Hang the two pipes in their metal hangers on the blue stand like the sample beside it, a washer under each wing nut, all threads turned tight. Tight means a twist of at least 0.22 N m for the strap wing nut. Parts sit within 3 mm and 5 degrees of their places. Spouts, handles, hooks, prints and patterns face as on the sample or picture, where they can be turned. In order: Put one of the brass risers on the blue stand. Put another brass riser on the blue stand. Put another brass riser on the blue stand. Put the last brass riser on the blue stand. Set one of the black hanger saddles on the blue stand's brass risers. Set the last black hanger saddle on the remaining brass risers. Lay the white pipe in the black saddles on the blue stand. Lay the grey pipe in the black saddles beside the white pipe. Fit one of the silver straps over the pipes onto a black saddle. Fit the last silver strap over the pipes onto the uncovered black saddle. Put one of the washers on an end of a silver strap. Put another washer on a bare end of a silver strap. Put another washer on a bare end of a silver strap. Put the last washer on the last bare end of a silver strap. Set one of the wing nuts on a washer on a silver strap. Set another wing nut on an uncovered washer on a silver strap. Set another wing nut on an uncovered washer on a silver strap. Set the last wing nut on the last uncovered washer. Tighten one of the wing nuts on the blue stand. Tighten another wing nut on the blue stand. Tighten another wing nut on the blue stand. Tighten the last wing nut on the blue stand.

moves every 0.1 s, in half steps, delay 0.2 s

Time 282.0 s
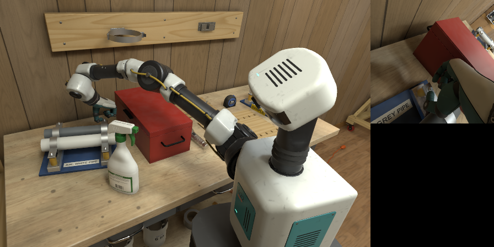C532 R422644481499600501562499579011t517528606i518565608m506543573r490541564l478540558e482574439

R529402436500466500500r500499501
R537408417500456500500l501500501
R545412401501446498500l501500501
R549420391499440497500
R549434391499440497500
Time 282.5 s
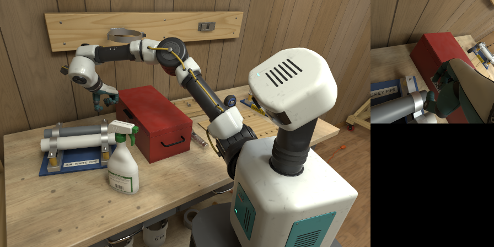C532 R428623467499600501540500592011t517528606i518565608m506543574r490540566l479540559e495557442

R543446399498444499500
R535462420498456499500
R523474446498470499500
R513486473
R506494490498494499500
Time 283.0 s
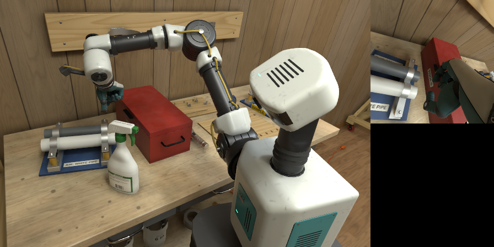C532 R438609444499600501497499600011t517528606i518565608m506543574r490540566l479540559e512544443

hold
hold
R502496497
Rt500499502i499502503m500500502
Rt501492510i499511512m499501514
